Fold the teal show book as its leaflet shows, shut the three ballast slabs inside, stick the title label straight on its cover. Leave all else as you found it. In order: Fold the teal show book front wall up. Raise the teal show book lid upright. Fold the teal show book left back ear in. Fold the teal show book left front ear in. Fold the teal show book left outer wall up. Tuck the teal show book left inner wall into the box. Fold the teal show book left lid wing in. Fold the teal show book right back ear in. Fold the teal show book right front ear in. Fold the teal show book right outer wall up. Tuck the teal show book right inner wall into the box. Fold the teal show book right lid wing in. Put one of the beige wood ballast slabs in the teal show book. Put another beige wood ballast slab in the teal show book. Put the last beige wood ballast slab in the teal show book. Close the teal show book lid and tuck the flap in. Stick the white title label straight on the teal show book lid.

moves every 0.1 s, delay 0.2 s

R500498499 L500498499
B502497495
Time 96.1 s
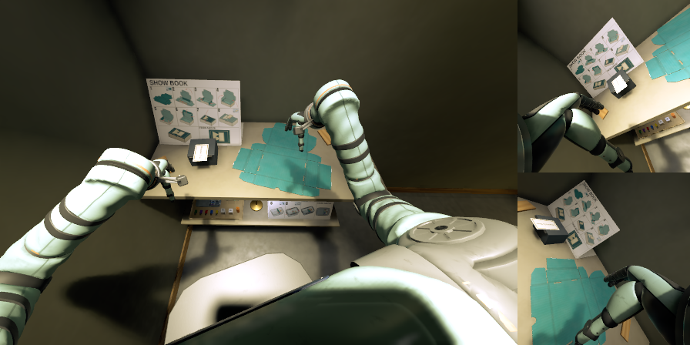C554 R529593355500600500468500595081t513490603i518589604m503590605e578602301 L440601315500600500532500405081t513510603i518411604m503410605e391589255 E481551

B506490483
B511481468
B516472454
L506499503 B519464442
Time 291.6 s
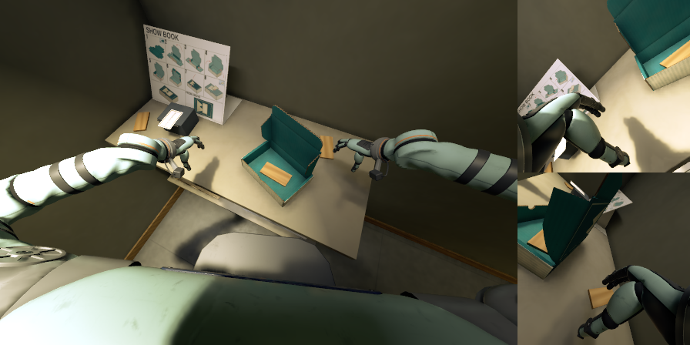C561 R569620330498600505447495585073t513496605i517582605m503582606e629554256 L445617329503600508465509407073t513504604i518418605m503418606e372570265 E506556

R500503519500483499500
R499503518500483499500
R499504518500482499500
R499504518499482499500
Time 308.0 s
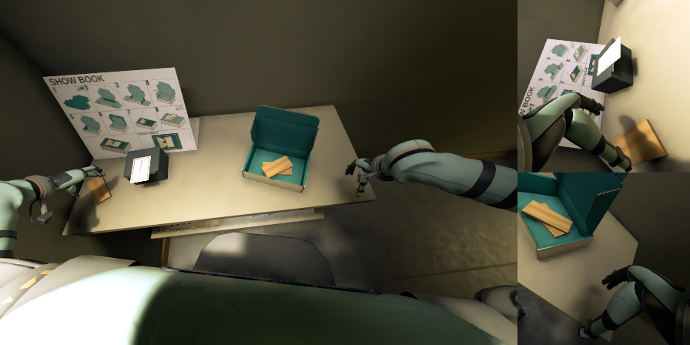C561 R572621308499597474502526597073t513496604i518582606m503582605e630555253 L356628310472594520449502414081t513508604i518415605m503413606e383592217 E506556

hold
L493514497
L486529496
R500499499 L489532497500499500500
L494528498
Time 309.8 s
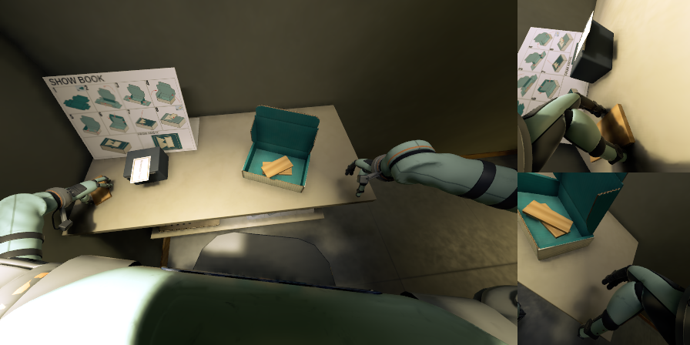C561 R572621308499597474502526597073t513496604i518582606m503582605e630555253 L351645309471594519449502414068t513500605i518420607m503419605e387598221 E506556

Lt500497500m500505500
Lt500497500m500505500
Lm500505500
Lt500501500i500501500m500500499
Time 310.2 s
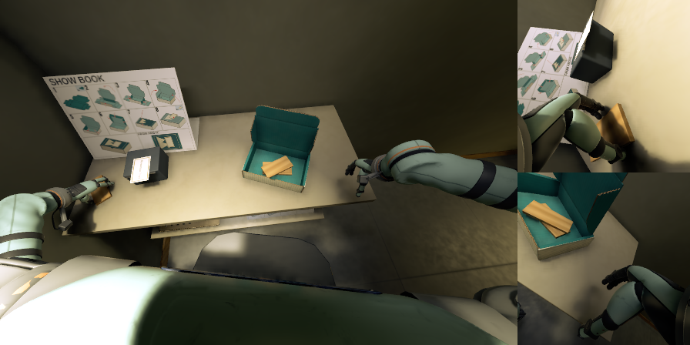C561 R572621308499597474502526597073t513496604i518582606m503582605e630555253 L351645309471594519449502414066t513498605i518413605m503425605e387598221 E506556

Lt500494500i500505501m500501499
Lt500487500i500509502m500503499
Lt501483500i500510503m500505500
Lt501487500m500506500
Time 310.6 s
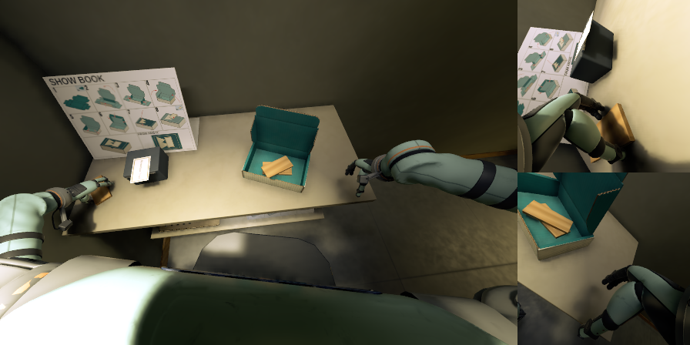C561 R572621308499597474502526597073t513496604i518582606m503582605e630555253 L351645309471594519449502414063t513497605i518416606m503426605e387598221 E506556

Lt501486499i500507501m500509500
Lt500488499
Lm501511499
L501500499
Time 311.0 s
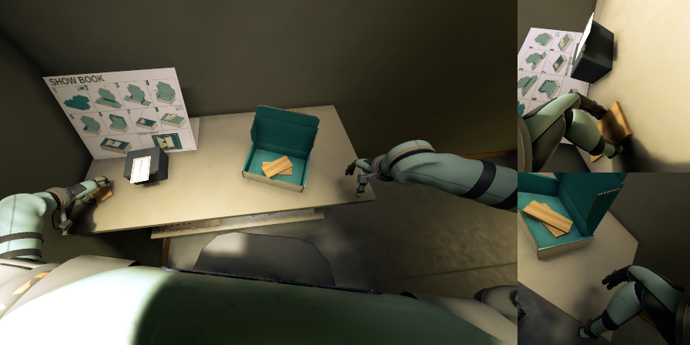C561 R572621308499597474502526597073t513496604i518582606m503582605e630555253 L351645309471594520449502414053t513490605i518425608m503425605e387598221 E506556

L509500494500496500500i500503500
L517499488500493500500e514507482
L521499485500492500500e517508479
L522500485500491500500t499488498e518507480
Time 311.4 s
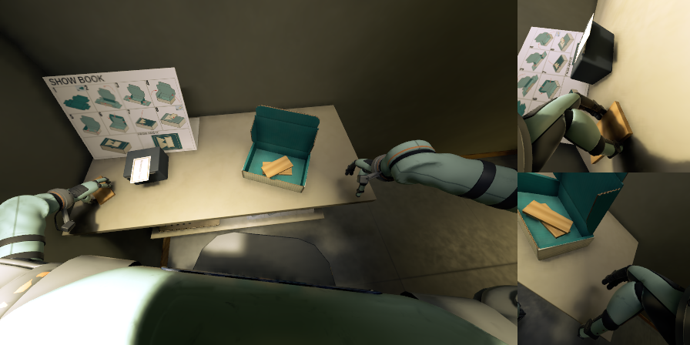C561 R572621308499597474502526597073t513496604i518582606m503582605e630555253 L354645308471594519453503412052t513490605i518426607m503426605e389599219 E506556

L522500485499491499500t500487498i500504500m501511499e519506481
L522500485499492499500e520506483
L522500485499492500500i500506499
L520500486500492500500t500490499i500504500m501509499
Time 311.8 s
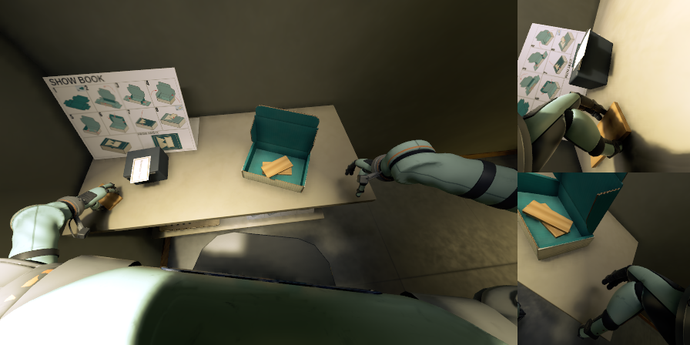C561 R572621308499597474502526597073t513496604i518582606m503582605e630555253 L363645302469594515465503407050t513489605i518426607m503427605e396602210 E506556

L512500491t500497500i500501500m500503500
Lt500501500i500499501m500499500
Lt500501500i500498501m500498500
Lt500502500i500498500m500497500
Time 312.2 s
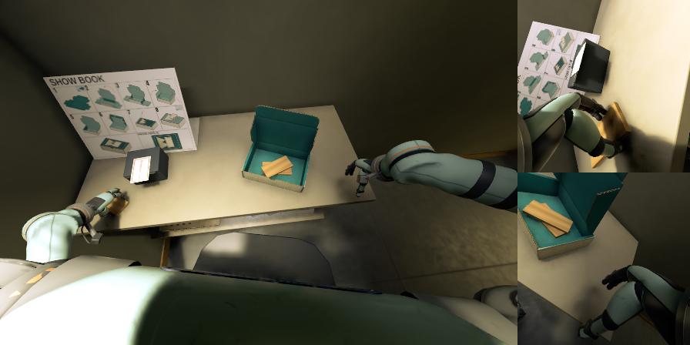C561 R572621308499597474502526597073t513496604i518582606m503582605e630555253 L370645297467594512473503404051t513490605i518425607m503427605e404604204 E506556

Lt500502500i500498500m500496500
Lt500507500i500496499m500492500
Lt500514500i500490498m501489500
Li500490498m501492500
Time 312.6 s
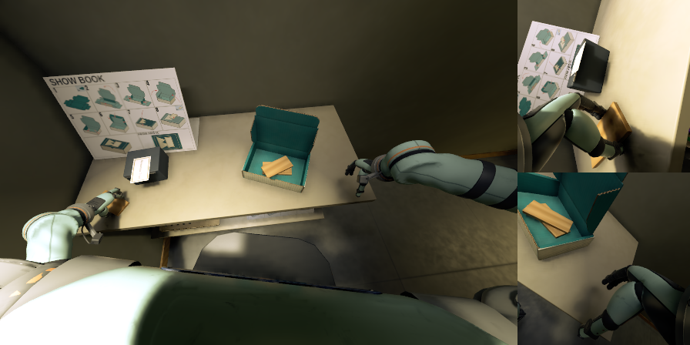C561 R572621308499597474502526597073t513496604i518582606m503582605e630555253 L370645297468594512473503404056t513492605i518424608m503424605e405604204 E506556

L500499499500499500500i500491498m501496500
L500498499499500499500
L498496502498504496500i500497499
L495496504496507492500t500499500i500502500m500501500
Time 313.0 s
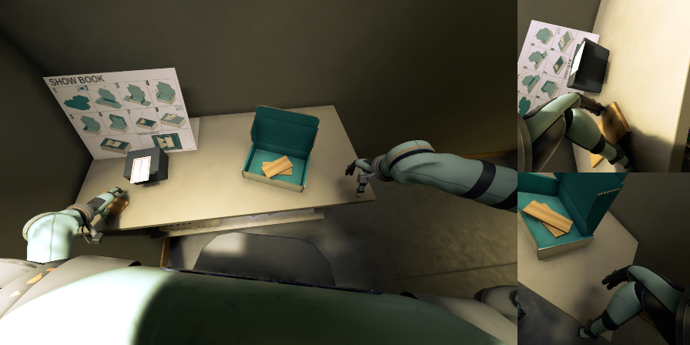C561 R572621308499597474502526597073t513496604i518582606m503582605e630555253 L370645297468594512473503404079t513505605i518413605m504415605e405604204 E506556

L493496504495508490500t500498500i500501500
L493497504495509489500t500492501i500505501m500503500
L494498505495509489500t500501500i500500499m499500500
L494499505495508490500t500495501i500499500m500502500
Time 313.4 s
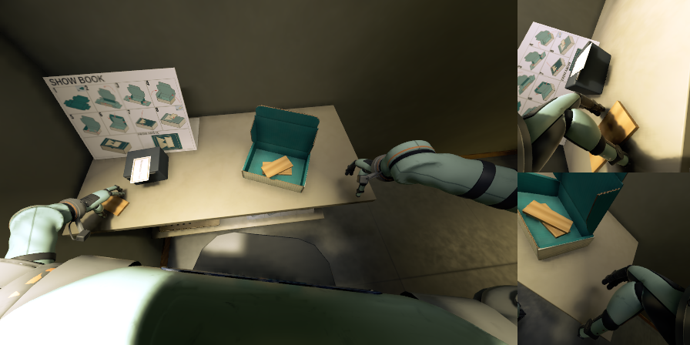C561 R572621308499597474502526597073t513496604i518582606m503582605e630555253 L368644299480598508463500407075t513504605i518417606m504416605e395599207 E506556

L494499505495508490500t500504499i500493498m500499500
L494498504495508491500
L496498502497505495500m500499500
hold
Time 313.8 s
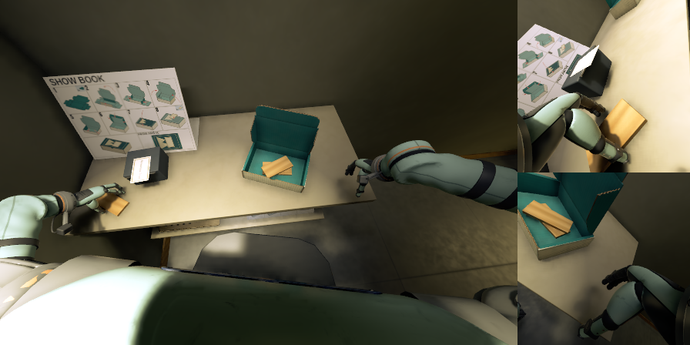C561 R572621308499597474502526597073t513496604i518582606m503582605e630555253 L366644301497600502451500413073t513502605i518417606m504417605e386594215 E506556

hold
L501498499500500500500
hold
L500499499500499500500
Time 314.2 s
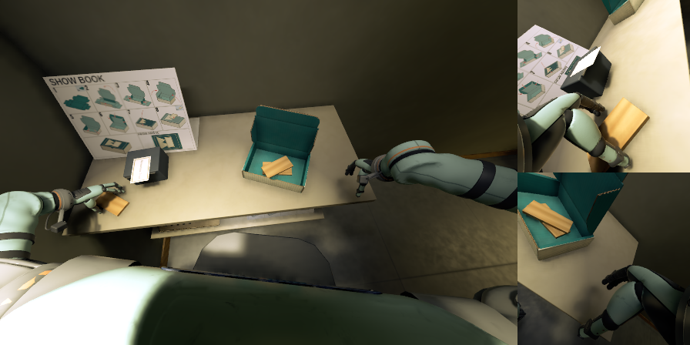C561 R572621308499597474502526597073t513496604i518582606m503582605e630555253 L365644301500600500449500414077t513505604i517416606m504416605e383593218 E506556

L499500499500494500500
L499502498500490500500
L500501498501493500500e507506496
hold
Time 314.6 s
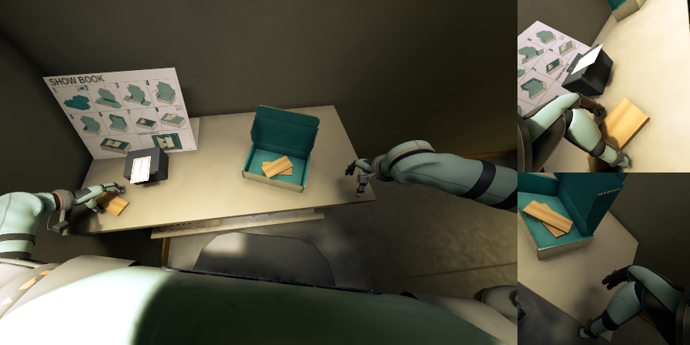C561 R572621308499597474502526597073t513496604i518582606m503582605e630555253 L365645301500600500454500411077t513505604i517416606m504416605e384593218 E506556

hold
Lt500497500i500499500m500502500
Lt500495500i500502500m500505500
Lt500495500
Lt500495500m500505500
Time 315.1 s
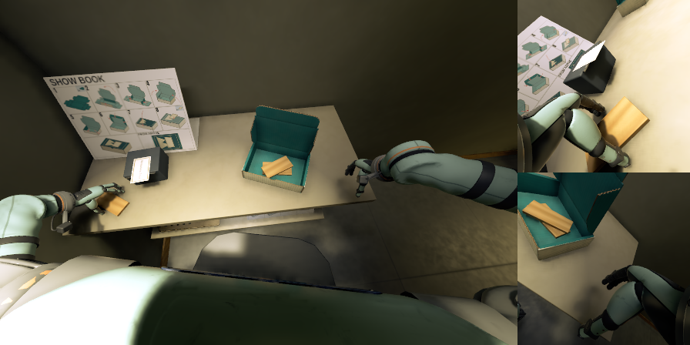C561 R572621308499597474502526597073t513496604i518582606m503582605e630555253 L365645301500600501458501409075t513504605i517415606m504417605e385594217 E506556

Lt500495500i500503499m500505500
Lt500495500m500505500
Lt500495500i500503500m500505500
Lt500495500i500505500m500505500
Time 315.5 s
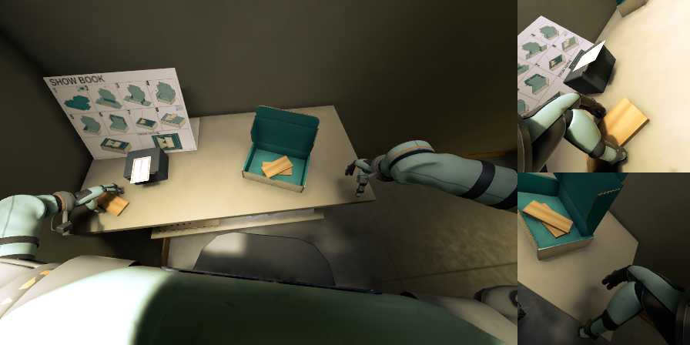C561 R572621308499597474502526597073t513496604i518582606m503582605e630555253 L365645301500600501458501409063t513498605i517420606m504423605e385594217 E506556

Lt500495500i500505500m500505500
Lt500496500m500505500
Lt500501500i500505500m500500499
Li500505500m500499500
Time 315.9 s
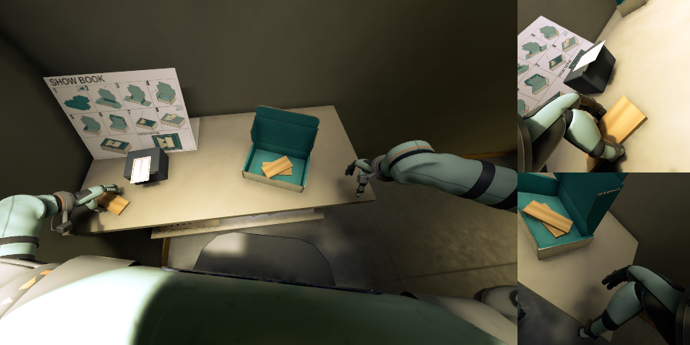C561 R572621308499597474502526597073t513496604i518582606m503582605e630555253 L365646301500600501458501409054t513493605i517425605m504428605e385594217 E506556

Li500505500
Li500501500
Lt500493500i500503500m500502500
Lt500486499i500506500m500505499
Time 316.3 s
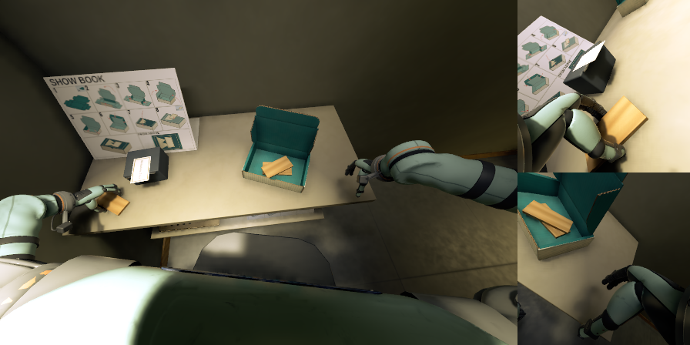C561 R572621308499597474502526597073t513496604i518582606m503582605e630555253 L365646301500600501458501409054t513495605i517429605m504428605e385594217 E506556

Lt501481498i500510499m500506499
Lt501483498i500511499
Lt501483498i500513499m500507499
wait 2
L501482499
L503465499
L510457500
L520455502500501500500
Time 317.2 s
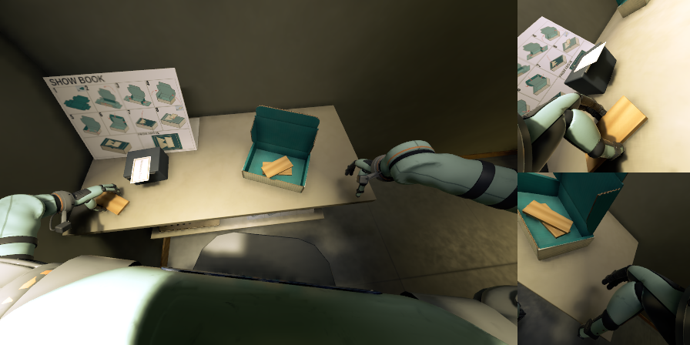C561 R572621308499597474502526597073t513496604i518582606m503582605e630555253 L365643301500600501458501409050t513492604i518430605m504429605e384593216 E506556

L531460506500503500500e489483497
L540469510500504499500e492490503
L546480513500504499500e494496509
L549489514500504499500e496501514
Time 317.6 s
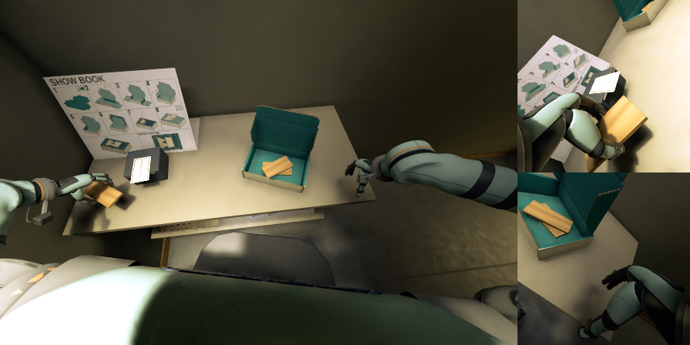C561 R572621308499597474502526597073t513496604i518582606m503582605e630555253 L373624303499600500456500410050t513492604i518430605m504429605e379584213 E506556

L550495515500505499500e497505518
L551497515500505499500e498507522
L551498516500504499500e499509526
L551499517501504500500e501511531
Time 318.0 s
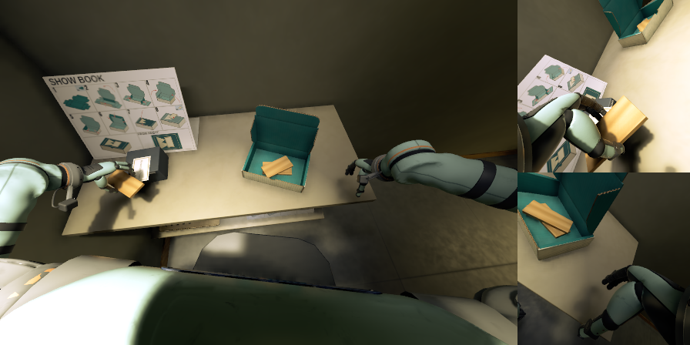C561 R572621308499597474502526597073t513496604i518582606m503582605e630555253 L394619309499600500450500413050t513492604i518430605m504429605e377584218 E506556

L550501518501505500500e504514535
L549502518500505499500e507515538
L549502519500505499500e511516540
L550501518501505499500e515517540
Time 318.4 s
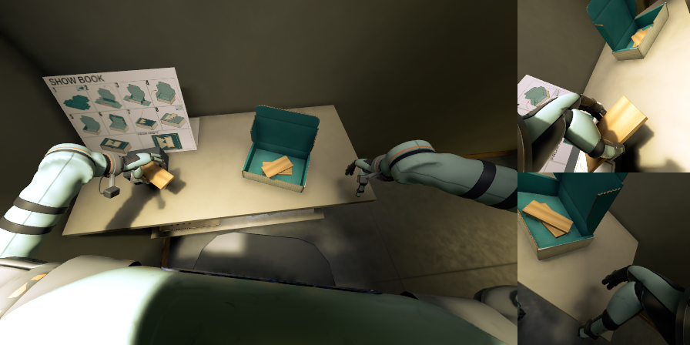C561 R572621308499597474502526597073t513496604i518582606m503582605e630555253 L417620317499600500445499417050t513492604i518430605m504429605e377588232 E506556

L552500513501505499500e519518538
L553499508501505500500e522518535
L553498502501504500500e525517532
L553498498500504499500e527516529
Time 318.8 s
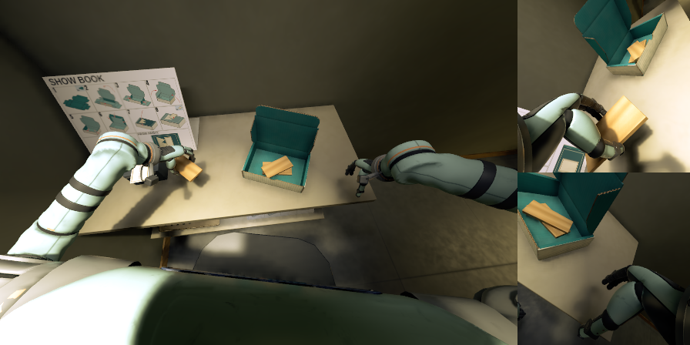C561 R572621308499597474502526597073t513496604i518582606m503582605e630555253 L439621324500600500439499421050t513492604i518430605m504429605e383595249 E506556

L553498497500504499500e530515528
L553497497501504499500e533514528
L552499501500504499500e537513528
L551501506500504500500e540511527
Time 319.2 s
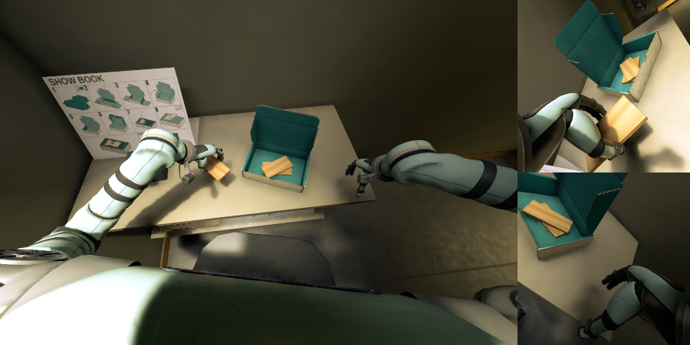C561 R572621308499597474502526597073t513496604i518582606m503582605e630555253 L462621324499600500434499425050t513492604i518430605m504429605e395602263 E506556

L551502510
L550503512500502499500
L549504514500502499500
L549504515501502499500
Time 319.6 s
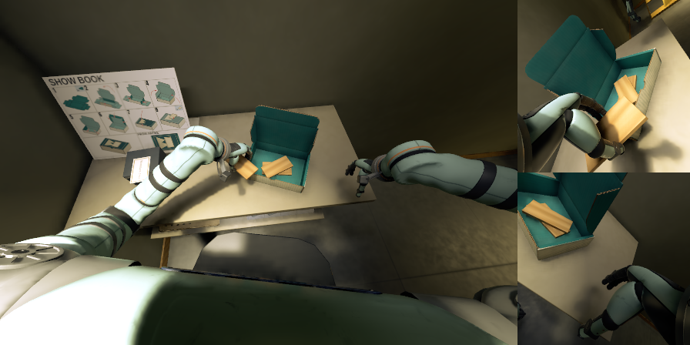C561 R572621308499597474502526597073t513496604i518582606m503582605e630555253 L485622327499600500431499428050t513492604i518430605m504429605e412607275 E506556

L549504515501502499500
L546504513501502499500
L527502508
L507499503
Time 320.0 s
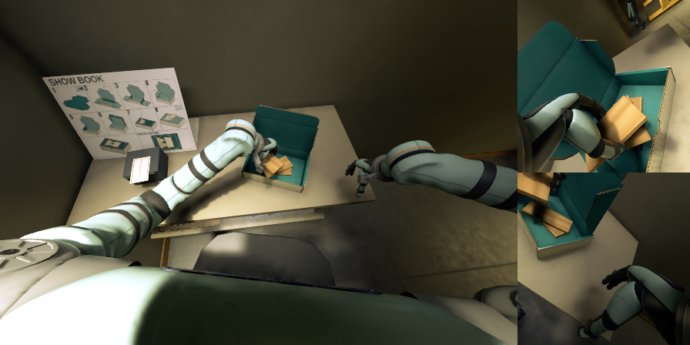C561 R572621308499597474502526597073t513496604i518582606m503582605e630555253 L508625334499600500429499430050t513492604i518430605m504429605e431606285 E506556

L498499500500500499500
hold
L499501499
L501512499
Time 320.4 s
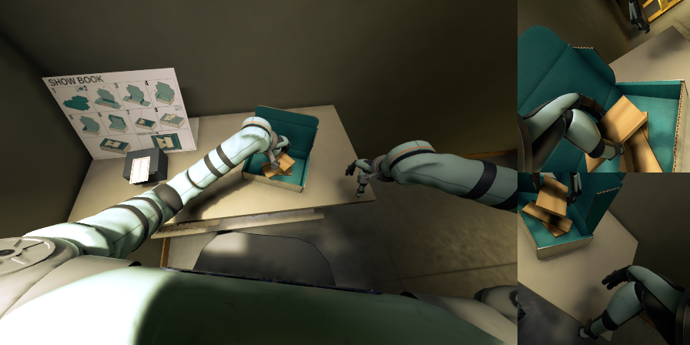C561 R571621308499597474502526597073t513496604i518582606m503582605e630555252 L515625336500600500428500431050t513492604i518430605m504429605e436605287 E506556

L501524500
L500526499
L499521499
L499515499t502483498i499512499
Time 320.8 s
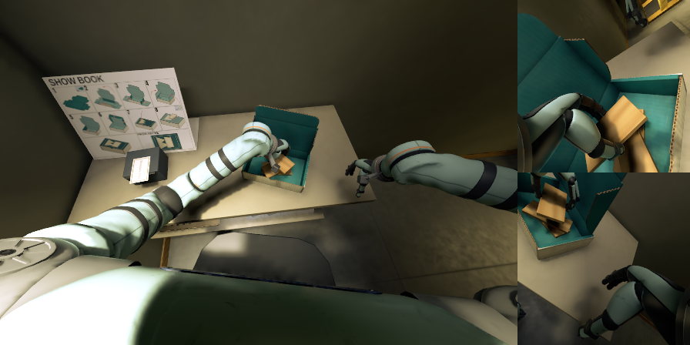C561 R572621308499597474502526597073t513496604i518582606m503582605e630555252 L516632336500600500428500431050t513492604i518430605m504429605e436606286 E506556

L499510499t502487499i499509499m500505499
L499504499500499500500t500496500i500503500m500502500
Lt499500500i501500500m500499500
Lt499501500i501499500m500498500
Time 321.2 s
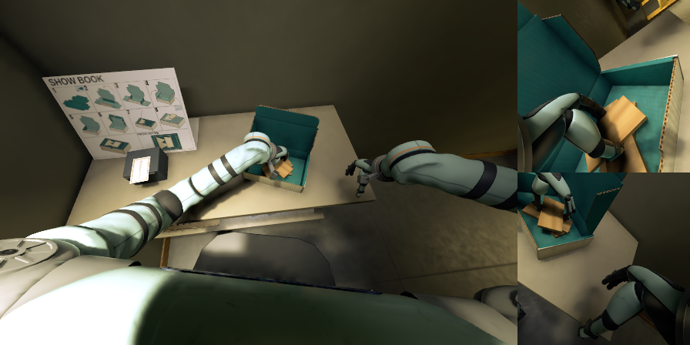C561 R572621308499597474502526597073t513496604i518582606m503582605e630555252 L516639336500600500428500431050t514492604i517430605m504429605e436608283 E506556

Lt499501500i500498500m500498500
Lt500502500i500497500m500497500
Lt500506500i500494500m500494500
Lt500507500i500493500m500494500
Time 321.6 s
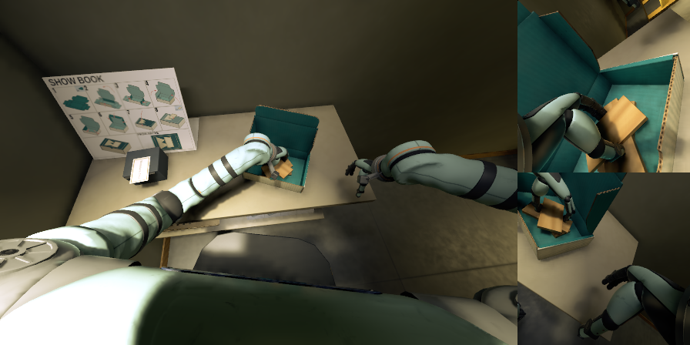C561 R572621308499597474502526597073t513496604i518582606m503582605e630555252 L516640336500600500428500430054t513494604i518428605m503427605e436608283 E506556

Lm500495500
hold
hold
hold
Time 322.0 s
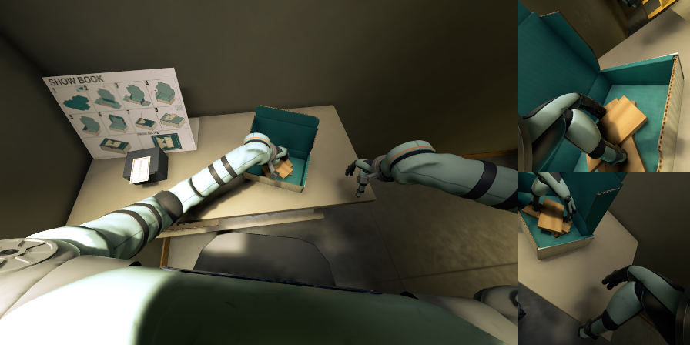C561 R572621308499597474502526597073t513496604i518582606m503582605e630555253 L516640336500600500428500430067t513501605i518421605m503421605e436608283 E506556

hold
Lt500499500
hold
L498499500
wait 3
R491482509503503504500t500506500i500495500m500494500 L499491499
R482465518505505508500t500511500i500489500m500489500 L499484499t500497500i500503500m500503500
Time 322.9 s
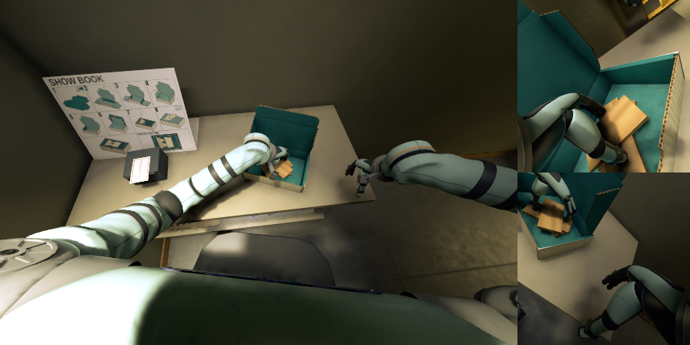C561 R572621308499597474502526597073t513496604i518582606m503582605e630555252 L515640336500600500428500430068t513501604i518420605m503420605e436608283 E506556

R479459521506506509500t500512500i500489500m500488500 L497485500497502497500t500491500i500508500m500508500
R479460521506506509500t500511500i500489500m500488500 L495489501494503494500t500488500i500512500m500512500
R479460521506506509500t500511500i500489500m500488500 L494493501493503493500t500488500i500512500m500512500
R479460521507506509500t500501500i500499500m500499500 L495497501493504493500t500489500i500512500m500512500
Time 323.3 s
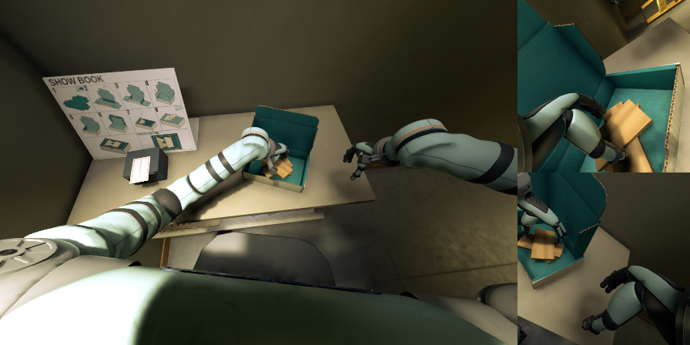C561 R564607316487597482507519598052t513507605i518571606m503571605e629552256 L515635336503600497427500432058t513496605i518426605m503425605e435607285 E506556

R479461521507506509500t500506499i500496499m500498499 L495499501493504493500t500489500i500512500m500512500
R478462521507506509500t500502500i500496500m500497500 L495499501493503494500t499490500i500512500m500512500
R474467523507506509500t500504500 L496501500495502496500t499490500i500505500m500505500
R469473524507506509500t500501500i500499500m500500501 L497504500497502498500t500497500i500505500m500505500
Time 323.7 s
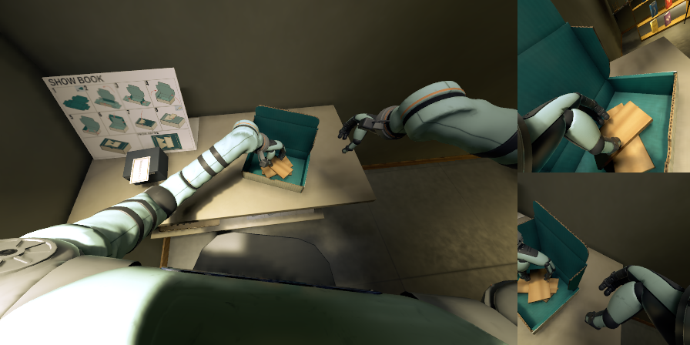C561 R555590326472596493514511598039t513514604i518565605m503565605e627549263 L513634337512598486423500436029t513482605i518441605m503440605e432606286 E506556

R465481525507506509500t500508499i500495499m500498500 L498505500t500496500
R462489526506506509500t500501500i500499500m500499500 L499503499500500499500t501497499i500504499m500503499
R460495525506505509500t500503499i500496499m500497499 L499503499t500498500i500501500m500501500
R461499522506505508500t500499500i500501500m500499500 L499502499
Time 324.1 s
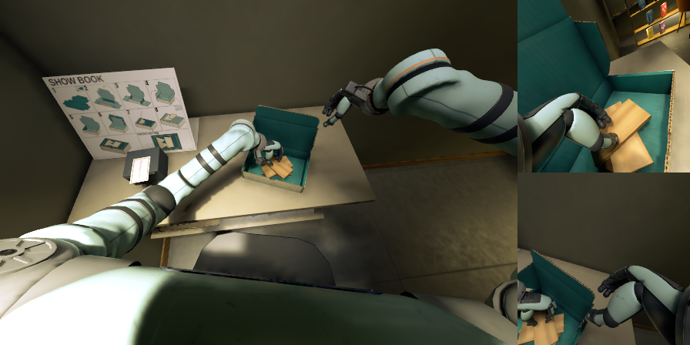C561 R541580338459591506522504597030t513519604i518560605m503562605e620550275 L513636337515597481422500437017t513476605i518447606m503446605e431605286 E506556

R476500513 L500502499
R492500503502501501500t500499501 L500502499
L500503498
L499504498
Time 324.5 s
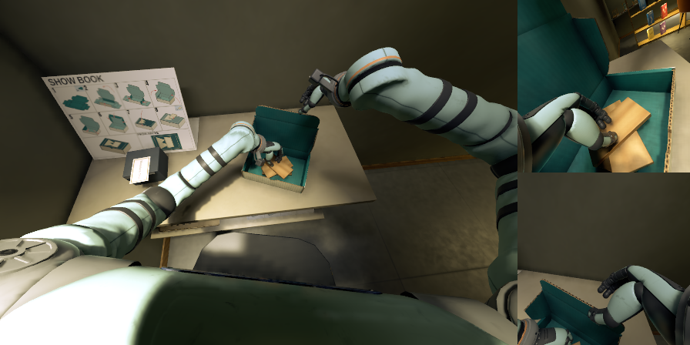C562 R528579346452587513528501596029t513519604i518560605m503560605e609556286 L513637337516597481422500437015t513475605i518447606m504448605e432606285 E506556

L499504498m500498501
Lm500498502
hold
Lm500497503
hold
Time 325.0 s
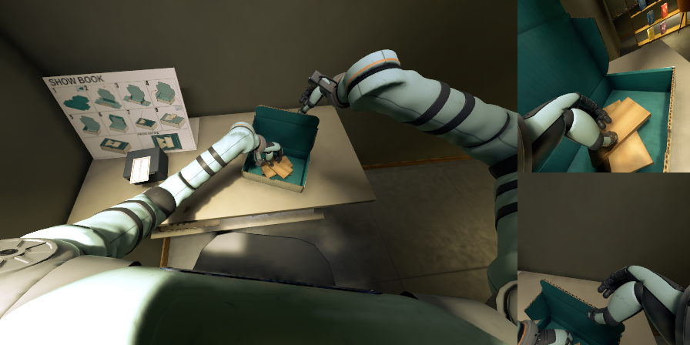C561 R528579346452587514528500596029t513518605i518560605m503560605e609557286 L513638337516597482422501437014t513474605i518447606m504448604e431606285 E506556

hold
R499498500 Lm499496503
L499504498
hold
Lm500495504
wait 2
R499509500t500505500i500496500m500495500 Lm500494504
R499518499
R500518499 Lm499493504
R500515499t500507498i500497499m500498499
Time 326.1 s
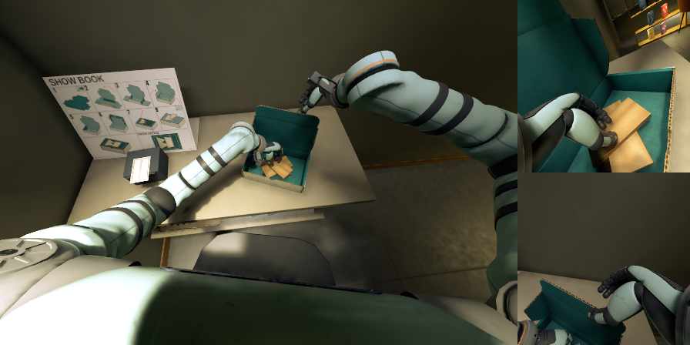C561 R528581346452587514528500596028t513519605i518559605m503559605e609558286 L513638337516597482422501437014t513475605i518447606m504448605e431606285 E506556

R500513499t500501500i500499500m500499500
R500511500500501500500t500499500m500501500 Lm499492504
R499505500m500501501
R499501499
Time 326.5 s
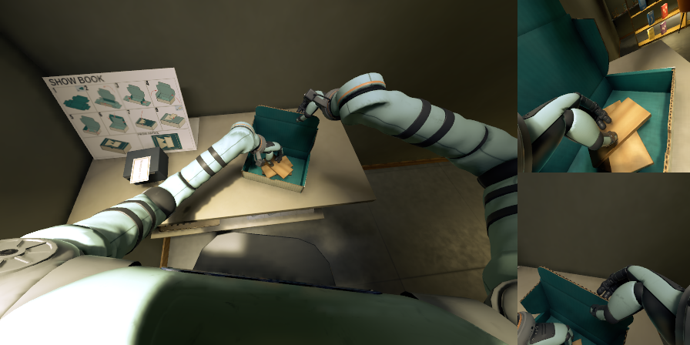C561 R528589346452587514528500596017t513526604i518555604m503555605e609563285 L513638337516597482422501437014t513475605i518447606m503448605e431606285 E506556

hold
Rt500503500i500499500m500496499 Lm500491504
Rt500505500i500496500m500494499
Rt500505500
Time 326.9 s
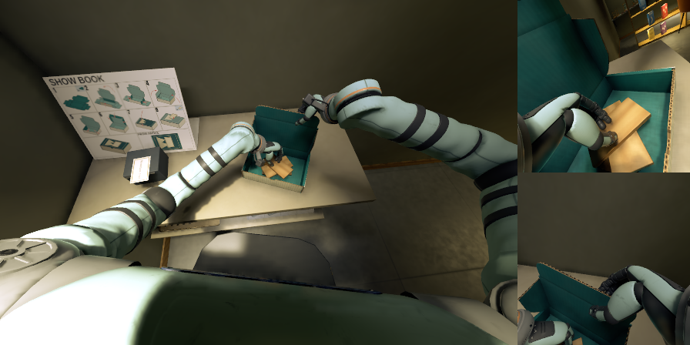C561 R528591346452587514528500596020t513523604i518556605m503556606e608564285 L513638337516597482422501437014t513475605i518447606m503448605e431606285 E506556

Rt500505500i500496500m500495500 Lm500491504
Rt500504500i500496500m500496500 Lm500490504
Rt500504500i500496500m500496500
Rt500504500i500496500m500495500
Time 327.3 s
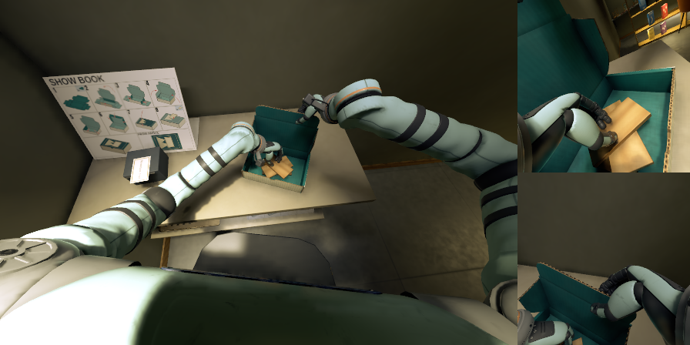C561 R528591346452587514528500596011t513528604i518552605m503550605e608564285 L513638337516597482422501437014t513475605i518447606m504448605e431606285 E506556

Rt500505500i500496500m500495500 Lm499490504
Rt500505500i500496500m500500499
Rt500500499i500495500m500501499
Rt500502499i500497500m500498499
